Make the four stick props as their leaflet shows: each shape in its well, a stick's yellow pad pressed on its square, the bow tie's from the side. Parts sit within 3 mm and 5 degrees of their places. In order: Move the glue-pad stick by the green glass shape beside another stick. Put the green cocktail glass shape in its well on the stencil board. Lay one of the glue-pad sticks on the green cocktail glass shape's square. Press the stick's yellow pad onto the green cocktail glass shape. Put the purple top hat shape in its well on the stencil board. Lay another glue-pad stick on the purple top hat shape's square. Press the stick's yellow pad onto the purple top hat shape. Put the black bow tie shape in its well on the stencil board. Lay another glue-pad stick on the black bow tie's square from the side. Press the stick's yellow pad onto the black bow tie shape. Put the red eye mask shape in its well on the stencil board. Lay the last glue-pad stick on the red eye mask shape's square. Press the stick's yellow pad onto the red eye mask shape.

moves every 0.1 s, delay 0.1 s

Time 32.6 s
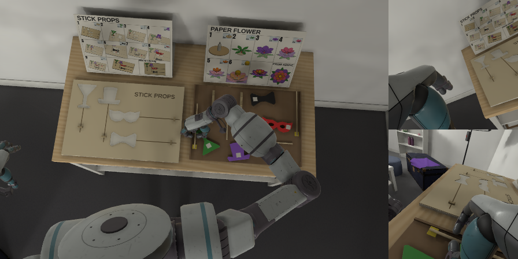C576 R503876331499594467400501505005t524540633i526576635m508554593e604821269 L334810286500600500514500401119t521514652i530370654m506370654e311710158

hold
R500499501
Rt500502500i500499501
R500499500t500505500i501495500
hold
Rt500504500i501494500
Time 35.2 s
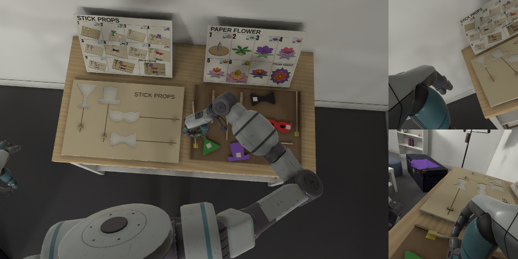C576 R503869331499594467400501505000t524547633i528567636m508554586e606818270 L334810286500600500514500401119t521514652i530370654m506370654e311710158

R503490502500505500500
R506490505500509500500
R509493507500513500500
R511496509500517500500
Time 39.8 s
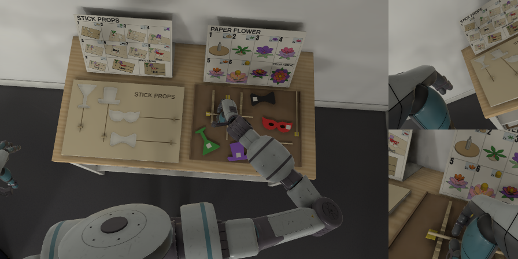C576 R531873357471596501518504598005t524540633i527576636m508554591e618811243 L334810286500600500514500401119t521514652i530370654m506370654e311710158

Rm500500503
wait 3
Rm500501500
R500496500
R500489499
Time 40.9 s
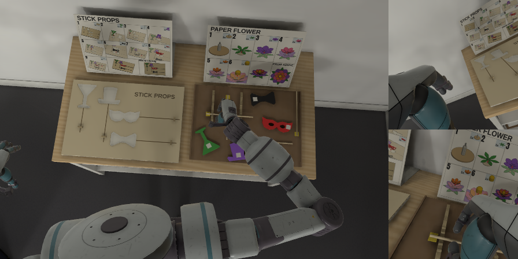C576 R529866352476597504533504594012t524535633i526581636m508555593e617813243 L334810286500600500514500401119t521514652i530370654m506370654e311710158

R486499476498522492500
R484501474497524491500
R483500473496525492500
R483500473495525492500
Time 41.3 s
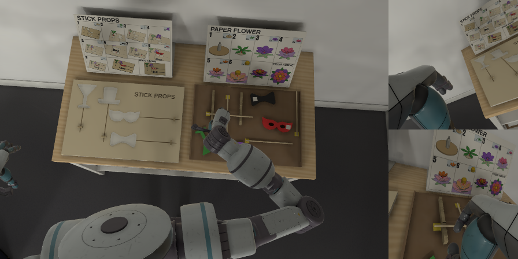C576 R523865341488599507564502577013t524535633i526582636m508555593e604832246 L334810286500600500514500401119t521514652i530370654m506370654e311710158

R485500478495520493500e464532522
R490500487496511495500e483511520
R496501495498505497500e496498516
R499502497498503498500e501495513
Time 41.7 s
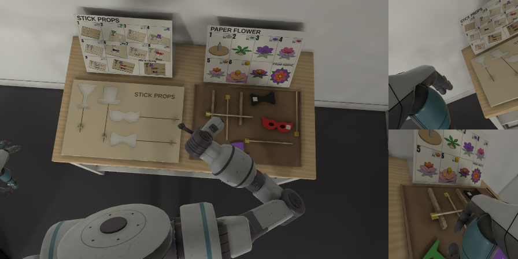C576 R520865336494600505575501566013t524535633i526582636m508555593e595839253 L334810286500600500514500401119t521514652i530370654m506370654e311710158

R495499498499502499500e505489520
R487497500499501501500e512473535
R487498499499501501500e518457545
R497500497498503499500e522448543
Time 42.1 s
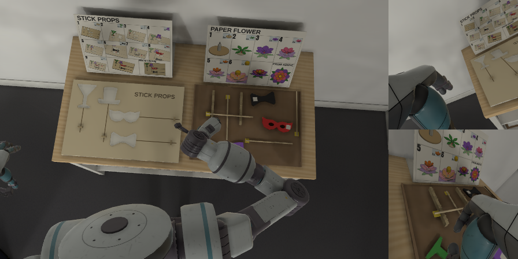C576 R516865335495600505577501564013t524535633i526582636m508555593e600828266 L334810286500600500514500401119t521514652i530370654m506370654e311710157

R508502494497505499500e520447535
R508501494497505499500e513458527
R502501494498504500500e505472522
R498500496498504500500e501478520
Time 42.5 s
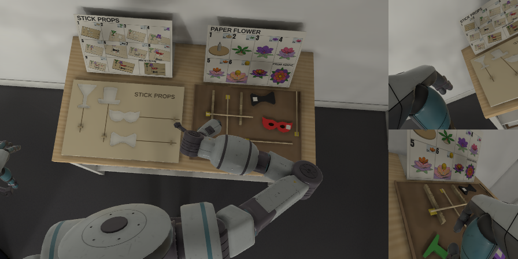C576 R518866333497600504581500558013t524535633i526582636m508555593e605811279 L334810286500600499514500401119t521514652i530370654m506370654e311710158

R498500496498504499500e499479521
R497504495498505499500e496477525
R496512492497507499500e491478529
R497514493497507498500e490482527
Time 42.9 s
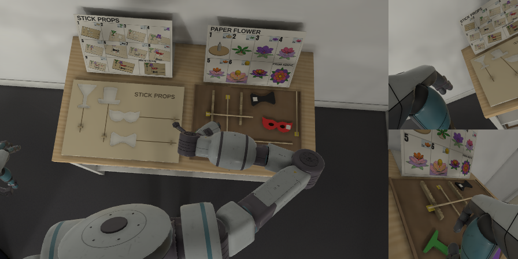C576 R517869330499600502587500550013t524535633i526582636m508555593e603802289 L334810286500600500514500401119t521514652i530370654m506370654e311710158

R498514496498505499500e492492516
R499511498
R500506499
hold
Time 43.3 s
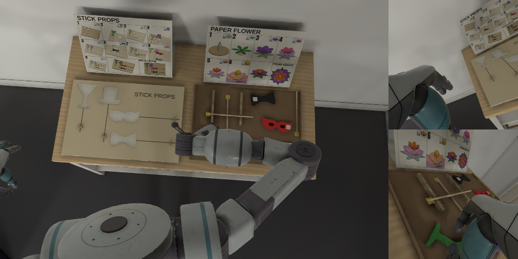C576 R516873329500600500588500547013t524535633i526582636m508555593e601800293 L334810286500600500514500401119t521514652i530370654m506370654e311710158

hold
hold
R500501500
R500503500
R500504499499501499500
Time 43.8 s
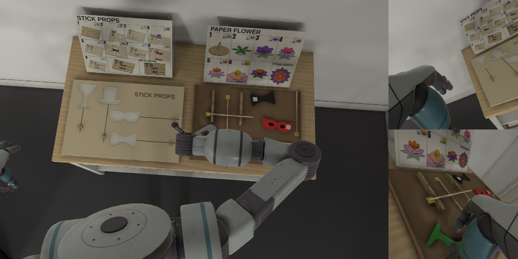C576 R516873329500600500588500547013t524535633i526582636m508555593e601800293 L334810286500600500514500401119t521514652i530370654m506370654e311710157

R500505499
R499505500
R499505500
R500504500
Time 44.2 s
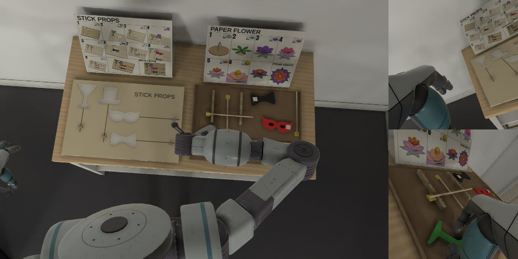C576 R516876328501600499588500547013t524535633i526582636m508555593e600802293 L334810286500600500514500401119t521514652i530370654m506370654e311710157

R500503500
R500503500
R500503500
R500502500
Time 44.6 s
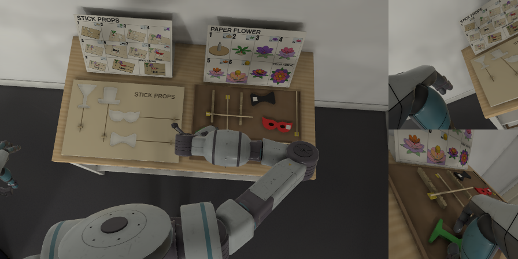C576 R516877328501600499588500547013t524535633i526582635m508555593e600802293 L334810286500600500514500401119t521514652i530370654m506370654e311710158

R500500500
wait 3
Ri500500499
hold
hold
R500498500
R500497500t500502500i500498501
Rt500505500i500496501
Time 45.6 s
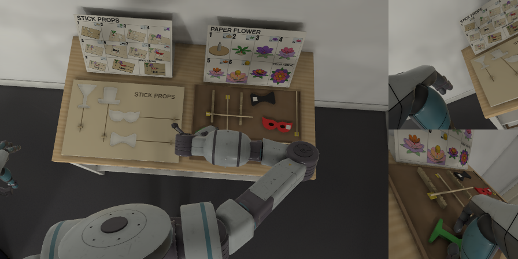C576 R516876328501600499588500547013t524535633i526582635m508555593e601802293 L334810286500600500514500401119t521514652i530370654m506370654e311710157

R500499500i500495500
Ri501495500
Ri501495500
Rt500501500i500495500
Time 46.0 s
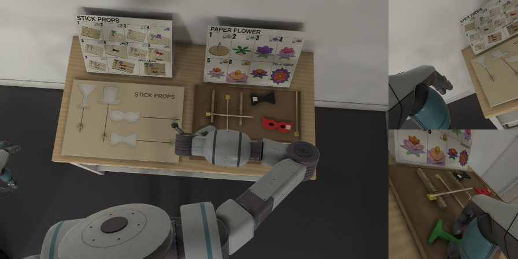C576 R516876328501600499588500547005t524539633i527576635m508555593e601802293 L334810286500600500514500401119t521514652i530370654m506370654e311710157

Rt500503500i500495500
Rt500504500i500495500
Rt500504500i501495500
Rt500500499i500499499
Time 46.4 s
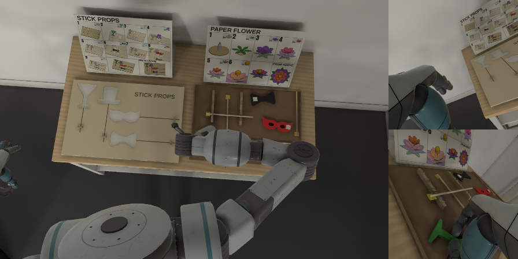C576 R516876328501600499588500547000t524542634i527571636m508555593e601802293 L334810286500600500514500401119t521514652i530370654m506370654e311710157

Rt501503497i501496497m500500499
Rt501507496i501493496m500499496
Rt502510496i502492496
Rm500500496
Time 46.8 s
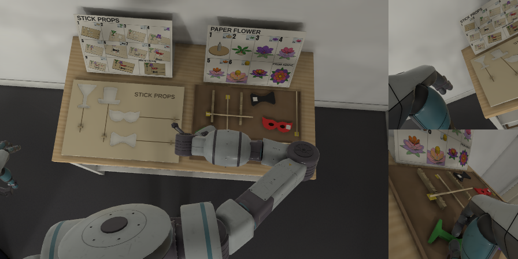C576 R516876328501600499588500547000t524541633i527570635m508554590e601802293 L334810286500600500514500401119t521514652i530370654m506370654e311710158

Ri502491496m500500496
Ri501491495m500500496
R500499500m500500496
R500496500
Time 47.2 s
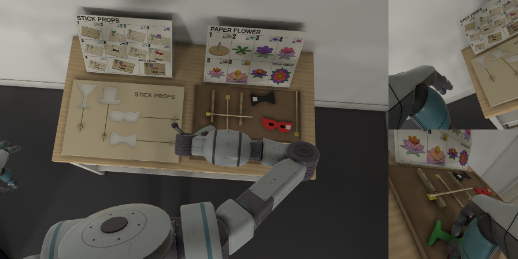C576 R516875328501600499588500547000t524542634i528570636m508554584e601802293 L334810286500600500514500401119t521514652i530370654m506370654e311710158

R500492500m500500496
R500489500e501492504
R500487500t502510495m500501497e501488506
R500487500e501486507
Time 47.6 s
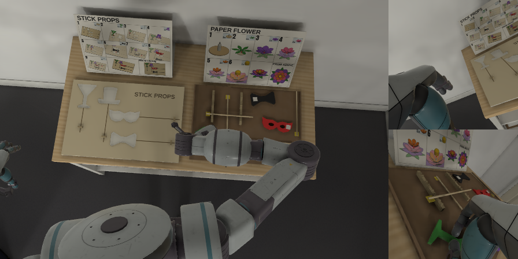C576 R516872328501600499588500547000t524542634i527570636m508554581e601799295 L334810286500600500514500401119t521514652i530370654m506370654e311710157

R500488500e501486507
Re500492505
R500498500
hold
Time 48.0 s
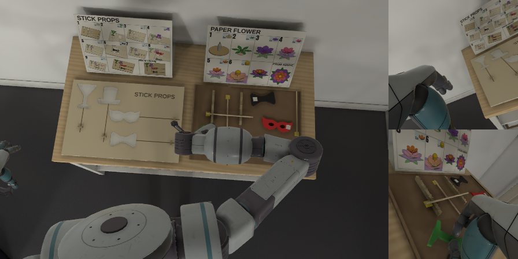C576 R516868328501600499588500547001t524542634i527570636m508555580e601795297 L334810286500600500514500401119t521514652i530370654m506370654e311710158

hold
R498493501500499500500e499494504
R494487502500497500500e498488509
R485484505500493500500e493490513
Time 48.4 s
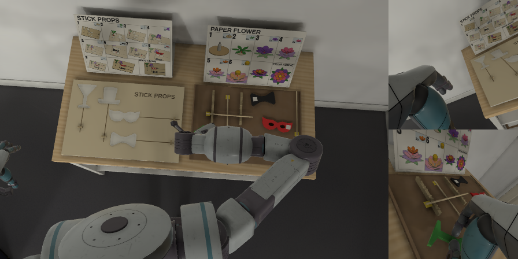C576 R514864329500600500587500550001t524542634i527570636m508555580e601793298 L334810286500600500514500401119t521514652i530370654m506370654e311710157

R475486508499488500500e487495517
R464490512499483500500e481499522
R457495514500479500500e476501524
R452498516500476501500e474501524
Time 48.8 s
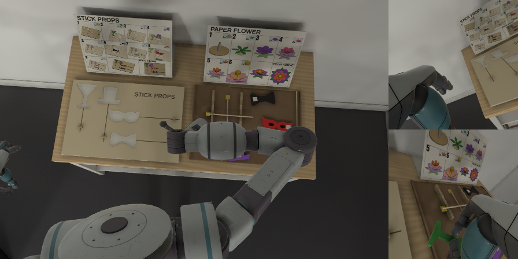C576 R501861334501600499573500568001t524542634i527570636m508555580e592792307 L334810286500600500514500401119t521514652i530370654m506370654e311710158

R449499516500475501500e474499524
R448499517500474501500e473498523
R448499517500474501500e474496521
R448500517500474502500e477495519
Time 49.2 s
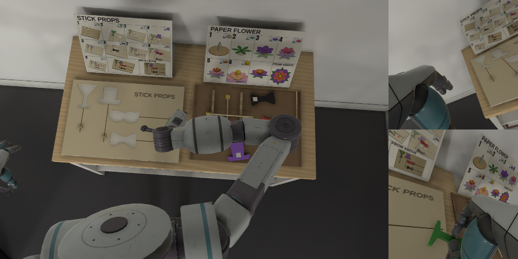C576 R476861342502600498538501592001t524542634i527570636m508555580e580791318 L334810286500600500514500401119t521514652i530370654m506370654e311710158

R448500517500474502500e476494518
R448500517500474502500e476494517
R447499517500474502500e476493516
R448499517500474502500e477493515
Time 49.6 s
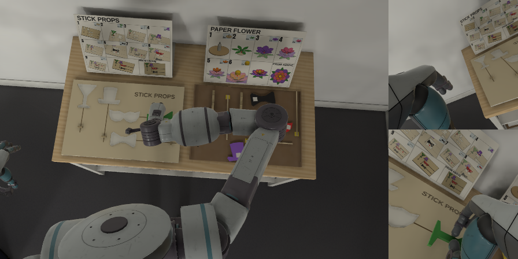C576 R453861349502600498500502600001t524542634i527570636m508555580e568788327 L334810286500600500514500401119t521514652i530370654m506370654e311710158

R448499517500474502500e476492514
R448500517500474502500e475493513
R448499518500474502500e474492513
R448500517500474502500e473492513
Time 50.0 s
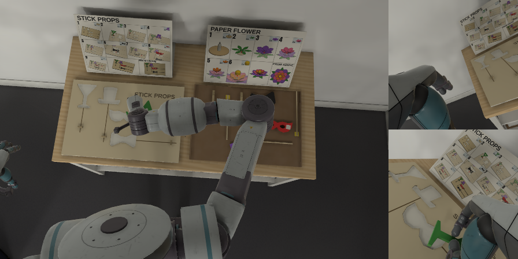C576 R430861357503600498462503592001t524542634i527570636m508555580e555784334 L334810286500600499514499401119t521514652i530370654m506370654e311710158

R448499517500474502500e471492513
R448499517499474502500e468491512
R448499518499474502500e465490511
R448499518500474502500e462489511
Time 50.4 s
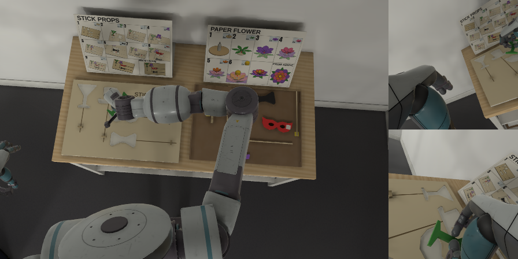C576 R411860363503600497433504574001t524542634i527570636m508555580e540780339 L334810286500600500514500401119t521514652i530370654m506370654e311710158

R448500517500475502500e458490510
R448500517499475502500
R448499518499475501500
R451502517500476501500
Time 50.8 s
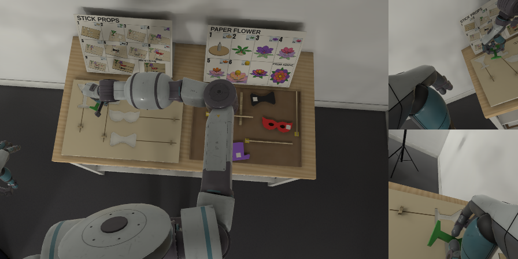C576 R388861371504600498410505543001t524542634i527570636m508555580e519776343 L334810286500600499514499401119t521514652i530370654m506370654e311710158

R456505515500478502500
R466512512500483502500
R475517509500488501500e469518494
R486518505500494501500e480513495
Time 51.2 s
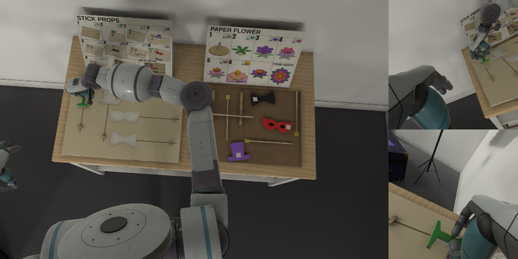C576 R373865376504600498402505517001t524542634i527570636m508555580e501782342 L334810286500600499514499401119t521514652i530370654m506370654e311710158

R495514502501498501500e492508497
R499507500e499505498
R500503500
hold
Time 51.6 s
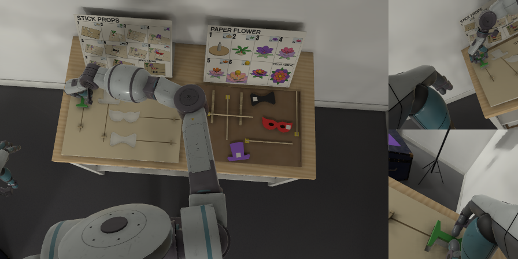C576 R371869377504600499401504515001t524542634i527570636m508555580e499784341 L334810286500600500514500401119t521514652i530370654m506370654e311710158

hold
hold
R500502501
R501503502500500499500
R501504502
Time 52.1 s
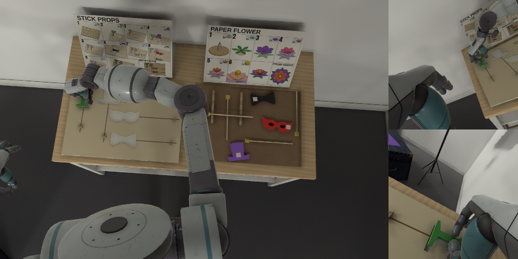C576 R371870377504600499401504515001t524542634i527570636m508555580e498785341 L334810286500600500514500401119t521514652i530370654m506370654e311710158

R500504502500501499500
R500505501
R500505500
R501505500
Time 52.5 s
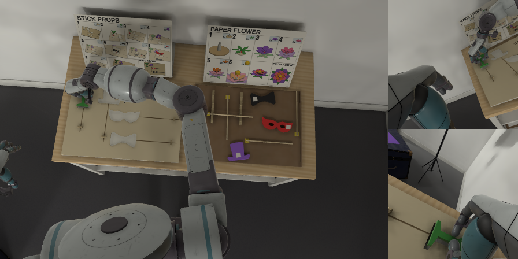C576 R372872378505600499401505516001t524542634i527570636m508555580e498786340 L334810286500600500514500401119t521514652i530370654m506370654e311710158

R500505500
R500505501
R500505500
R500503500
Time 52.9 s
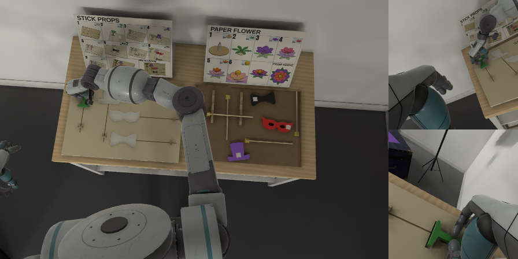C576 R372874378505600499401505516001t524542634i527570636m508555580e497787340 L334810286500600500514500401119t521514652i530370654m506370654e311710158

R500502500
R500502500
R500503500
R500500500
